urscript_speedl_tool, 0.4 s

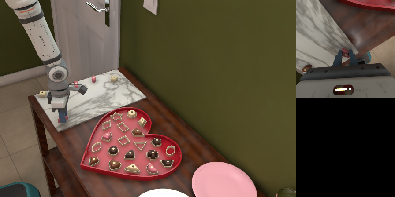R -268 839 893, 1 100 1, 4 1 -100, 21. Base. Camera 1657, 5 63 78, 100 -8 0

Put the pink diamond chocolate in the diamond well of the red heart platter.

speedl(in_tool([0.121, 0.009, -0.065, -0.02, -0.01, -0.38]), a=5)
rq_move(211)
set_base([0.000, 0.000, 0.000])
